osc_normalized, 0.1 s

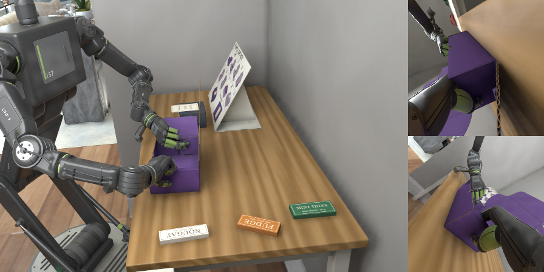R 552 -133 47, 25 51 -82, -30 85 44, 9, tips 14 38 121, 23 61 125, 8 63 126, -10 43 56, -22 42 50. L 510 89 54, 87 29 -39, -31 95 1, 0, tips 17 -36 124, 25 -49 125, 6 -48 125, -10 -43 56, -22 -42 51. Base. Camera 1048 -1016 701, -34 82 -45, 93 36 -6

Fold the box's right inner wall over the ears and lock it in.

[0.000, 0.000, 0.000, 0.000, 0.000, 0.000, 1.00, 0.000, 0.000, 0.000, 0.000, 0.000, 0.000, 0.000, 0.000, 0.000, 0.000, 0.000, 0.000, 0.000, 0.000, 0.000, 0.000, 0.000, 0.000, 0.000, 0.000, 0.000, 1.00, 0.000, 0.000, 0.000, 0.000, 0.000, 0.000, 0.000, 0.000, 0.000, 0.000, 0.000, 0.000, 0.000, 0.000, 0.000, 0.000, 0.000, 0.000]
